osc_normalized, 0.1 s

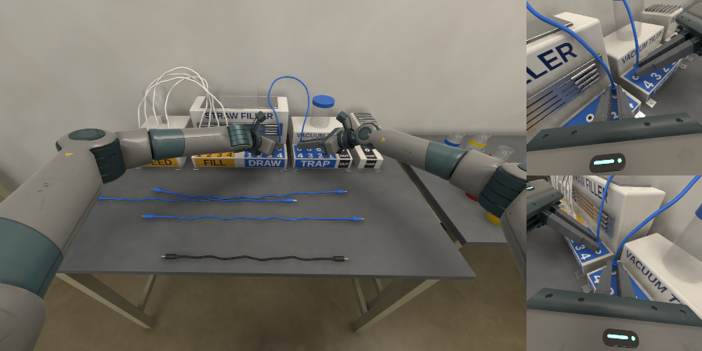R 840 -142 79, 53 68 -50, 79 -61 0, 12. L 838 -46 79, 66 -53 -54, -63 -78 0, 12. Base. Camera 140 1 569, 73 1 -69, 2 -100 0

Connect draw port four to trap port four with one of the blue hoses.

[0.002, -0.002, -0.024, -0.009, 0.002, 0.002, 1.00, 0.001, 0.003, -0.021, 0.000, 0.000, 0.000, 1.00, 0.000, 0.000, 0.000]
